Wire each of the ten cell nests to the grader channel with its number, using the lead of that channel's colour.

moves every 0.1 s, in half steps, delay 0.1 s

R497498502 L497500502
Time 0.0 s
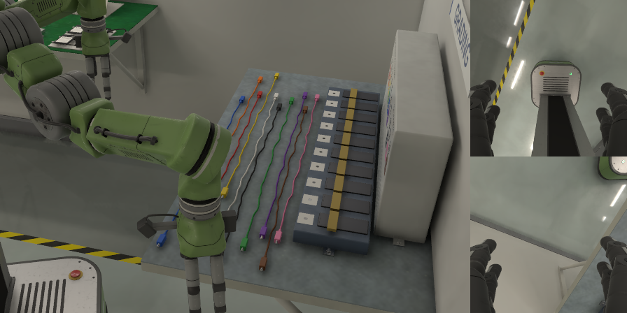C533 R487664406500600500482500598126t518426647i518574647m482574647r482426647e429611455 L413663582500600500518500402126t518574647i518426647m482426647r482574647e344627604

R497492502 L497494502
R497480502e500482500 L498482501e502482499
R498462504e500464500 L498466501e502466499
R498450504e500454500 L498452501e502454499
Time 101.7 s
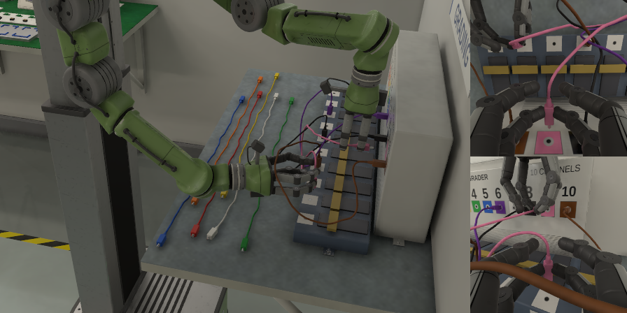C533 R544678501600500509509497401023t518481647i518520647m482510646r482488645e424631520 L567663510496600500529501596023t518520646i518481646m482490646r482512646e514604564

R498498504
hold
hold
hold
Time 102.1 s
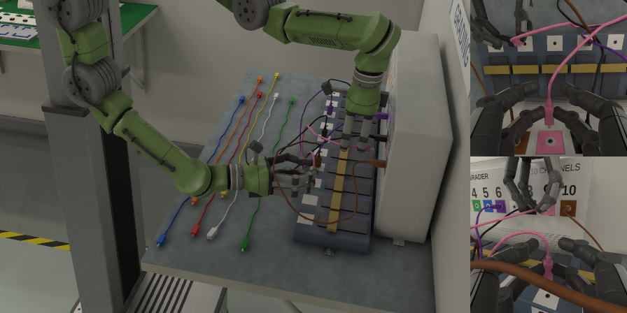C533 R543678501600500509509497400023t518481647i518520647m482510646r482488645e424631520 L567663510496600501529501596023t518520646i518481646m482490646r482512646e514603563

hold
R499498503 L498500504
L499498505
hold
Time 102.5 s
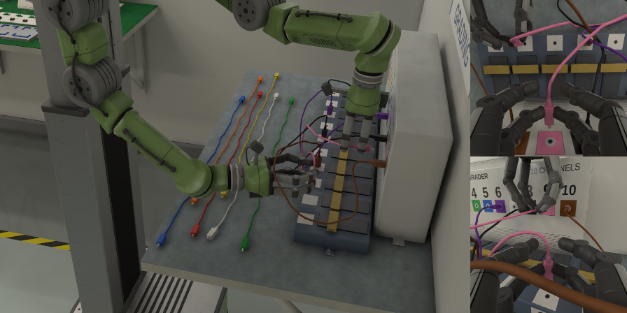C533 R543678501600500509509497400023t518481647i518520647m482510646r482488645e424631520 L567663510496600501529501596023t518520646i518481646m482490646r482512646e514604563

R499498503 L499498503500500500500
R499498503
hold
R499504503
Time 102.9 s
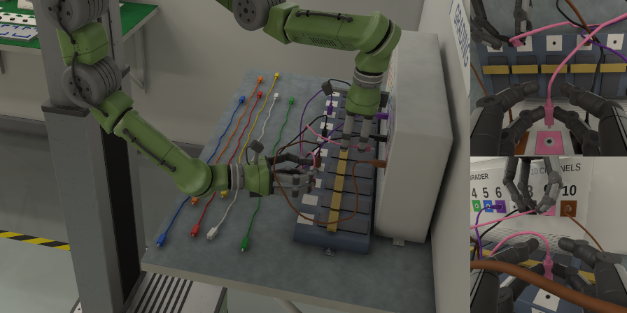C533 R543678501600500509509497400023t518481647i518520647m482510646r482488645e424631520 L568663510496600501529500596023t518520646i518481646m482490646r482512646e514604563

R499512503
R499518503
R498522501501500497500
R500520500
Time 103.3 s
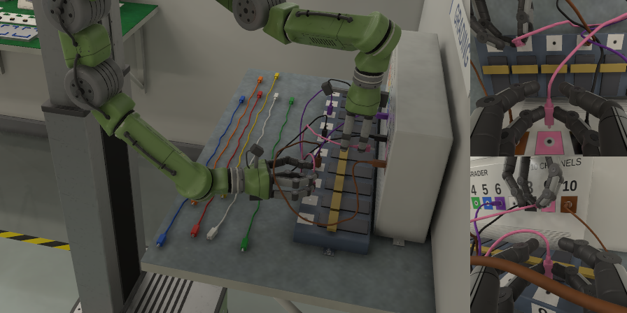C533 R543681501600500509509497400023t518481647i518520647m482510646r482488645e425632520 L568663510496600501529500596023t518520646i518481646m482490646r482512646e514604563

R499516503
R499510503
R499504503
R499500505
